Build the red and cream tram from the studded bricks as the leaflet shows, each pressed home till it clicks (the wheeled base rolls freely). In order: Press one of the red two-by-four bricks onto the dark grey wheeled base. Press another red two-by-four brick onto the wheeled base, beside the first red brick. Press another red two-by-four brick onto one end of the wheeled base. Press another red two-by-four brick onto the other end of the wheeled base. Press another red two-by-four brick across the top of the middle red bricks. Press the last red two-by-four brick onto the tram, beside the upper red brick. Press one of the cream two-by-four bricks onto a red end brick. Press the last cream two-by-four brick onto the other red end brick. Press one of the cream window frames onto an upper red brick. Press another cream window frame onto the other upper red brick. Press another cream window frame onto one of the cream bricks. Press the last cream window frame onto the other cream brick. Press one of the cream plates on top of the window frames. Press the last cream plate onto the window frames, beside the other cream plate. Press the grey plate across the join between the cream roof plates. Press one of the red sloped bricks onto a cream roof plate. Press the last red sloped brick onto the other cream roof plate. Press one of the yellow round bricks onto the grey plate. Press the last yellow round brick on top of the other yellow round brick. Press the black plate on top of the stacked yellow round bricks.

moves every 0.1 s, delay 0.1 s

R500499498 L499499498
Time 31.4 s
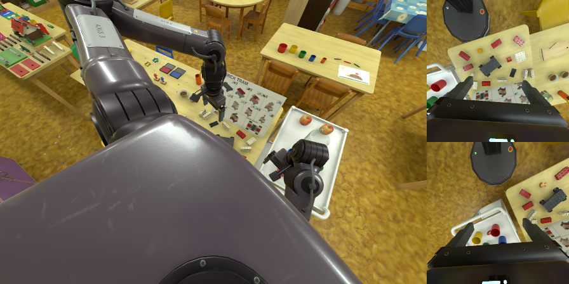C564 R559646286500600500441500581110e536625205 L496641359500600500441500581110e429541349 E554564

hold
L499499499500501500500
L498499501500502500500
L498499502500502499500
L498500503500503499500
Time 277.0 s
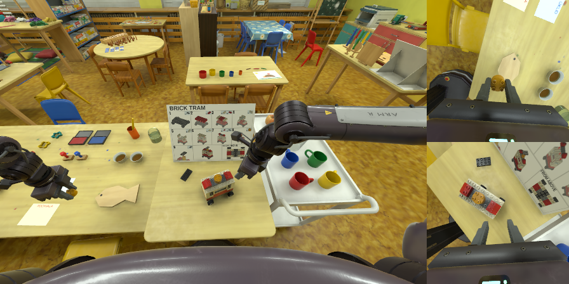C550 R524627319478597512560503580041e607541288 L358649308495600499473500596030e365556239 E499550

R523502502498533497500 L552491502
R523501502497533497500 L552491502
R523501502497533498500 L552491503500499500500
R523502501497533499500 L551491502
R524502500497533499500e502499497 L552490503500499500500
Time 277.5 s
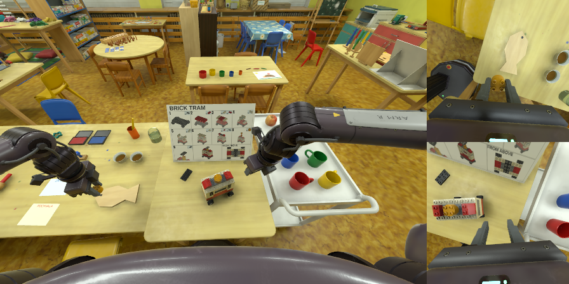C550 R535628320491598516594503534041e609541286 L383644309495600499471499596030e365555242 E499550

R524502501497534499500e502496497 L552491502
R523501501497534500500e503494495 L552491502500499499500e505491534
R523501500497534501500e504494493 L551491502500498499500
R523501500497535502500 L551490503
R523502500496535502500 L552491502499499499500e516486543
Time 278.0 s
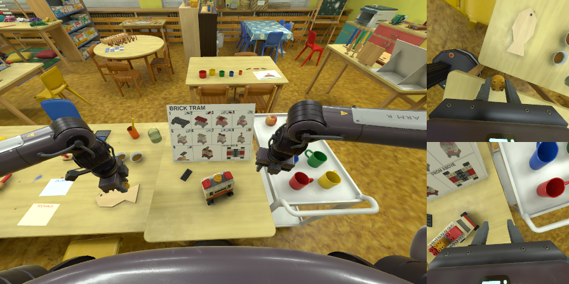C550 R548630321500599513595504469041e611540283 L412640311495600499469499595030e367552257 E499550

R523502500496534502500 L552491503e522478546
R522502500497534502500e505498491 L551491503500498500500e527475546
R522502500497534502500e505497491 L551491502e532476544
R520501500497532502500e506501492 L551491502e537475541
R519502500497530502500 L551491502500499499500e541480538
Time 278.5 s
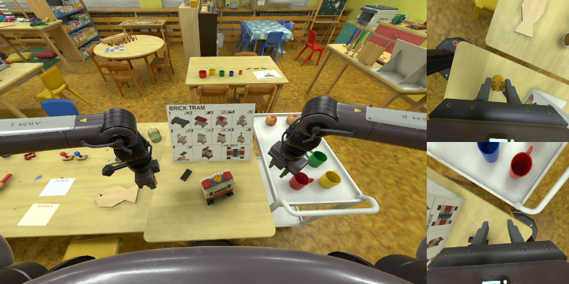C551 R560631321502600505556503417041e615541277 L440635312495600498467500594030e380541282 E499550

R515502499497525502500 L551491503500498500500e542486535
R512502499498520501500 L551491503e544483530
R508503500499514500500 L550491502500499499500e546485525
R504504499499508500500 L550490503e544491521
R501503499 L550491503501499499500
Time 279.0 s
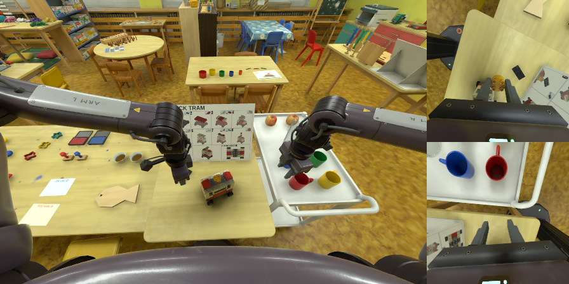C551 R567633322500600500519500402041e617543273 L469630314495600498465500594030e404530299 E499550

L549492502
L547493502500499500500e545497512
L543494502e545490506
L535500502500499499500e537494503
L525507501
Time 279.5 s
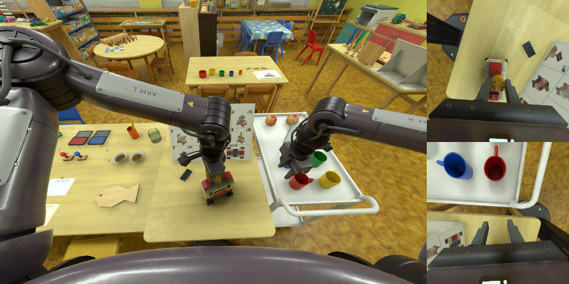C551 R567634321500600500518500402041e617543273 L497627315495600498463500593030e433527307 E499550

L512510500
L503509499
L499505499
hold
L499500499
